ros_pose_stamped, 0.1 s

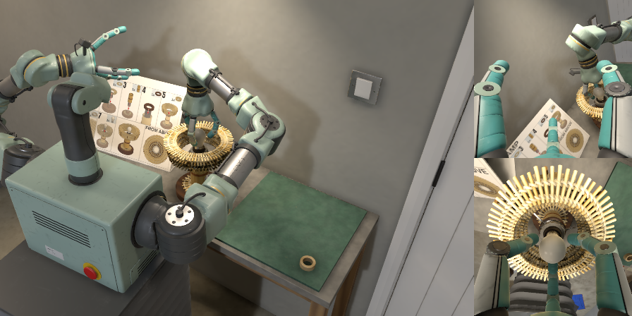R 495 14 230, 0 0 -100, -33 -94 0, 53, tips 0 -34 147, 30 17 146, -30 17 147. L 430 203 461, 79 -61 -7, -61 -79 0, 142, tips 0 82 147, 71 -41 147, -71 -41 147. Base. Camera -493 -588 1034, 72 34 -61, 45 -89 3
right_pose: {position: {x: 0.4949, y: 0.0135, z: 0.2298}, orientation: {x: 0.985, y: -0.170, z: 0.001, w: 0.002}}
right_gripper: {position: 0.0535}
right_thumb: {thumb_x: 0.0000, thumb_y: -0.0345, thumb_z: 0.1467}
right_index: {index_x: 0.0300, index_y: 0.0175, index_z: 0.1464}
right_middle: {middle_x: -0.0304, middle_y: 0.0175, middle_z: 0.1470}
left_pose: {position: {x: 0.4301, y: 0.2029, z: 0.4614}, orientation: {x: 0.693, y: -0.235, z: 0.644, w: 0.222}}
left_gripper: {position: 0.1421}
left_thumb: {thumb_x: 0.0000, thumb_y: 0.0820, thumb_z: 0.1466}
left_index: {index_x: 0.0711, index_y: -0.0410, index_z: 0.1465}
left_middle: {middle_x: -0.0711, middle_y: -0.0410, middle_z: 0.1465}
base: {forward: 0.0000, left: 0.0000, turn_left: 0.000}

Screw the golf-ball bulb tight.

right_pose: {position: {x: 0.4950, y: 0.0131, z: 0.2315}, orientation: {x: 0.985, y: 0.173, z: 0.001, w: 0.002}}
right_thumb: {thumb_x: 0.0000, thumb_y: -0.0340, thumb_z: 0.1465}
right_index: {index_x: 0.0296, index_y: 0.0168, index_z: 0.1467}
right_middle: {middle_x: -0.0303, middle_y: 0.0173, middle_z: 0.1470}
left_pose: {position: {x: 0.4302, y: 0.2029, z: 0.4627}, orientation: {x: 0.693, y: -0.236, z: 0.644, w: 0.222}}
base: {forward: 0.0002, left: 0.0001, turn_left: 0.000}
